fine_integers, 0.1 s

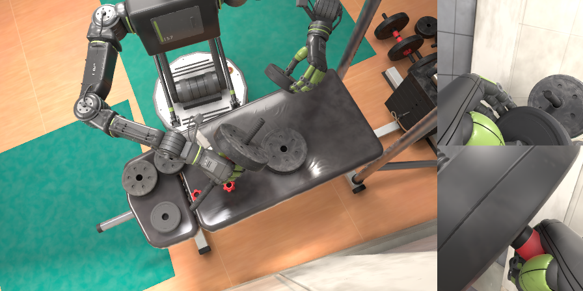R 633 80 238, 7 64 -77, 83 39 40, 0, tips 12 59 113, 21 40 68, 5 38 68, -9 32 66, -18 31 64. L 468 274 374, 31 -78 -55, -92 -11 -37, 37, tips 15 -21 124, 22 -73 125, 4 -73 125, -13 -67 122, -28 -69 109. Base. Camera 901 38 1268, -33 -1 -95, 26 96 -10
63274,8002,23765,-13157,-23961,-9172,0,1208,5927,11290,2081,3974,6814,537,3796,6783,-871,3208,6598,-1831,3054,6435,46789,27388,37357,17007,-18296,12630,3723,1473,-2062,12431,2162,-7281,12535,415,-7290,12528,-1293,-6742,12182,-2798,-6902,10891,0,0,0

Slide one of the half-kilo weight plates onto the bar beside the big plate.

63227,7897,24167,-13191,-23875,-9068,0,1160,8713,9176,2206,4044,5995,652,3947,5958,-933,3329,6208,-1509,3174,5752,47002,27319,38100,16498,-18321,12874,2250,2036,-6462,10598,2031,-4739,11736,468,-5823,12033,-1236,-6211,12052,-2790,-6888,10889,-16,5,-4
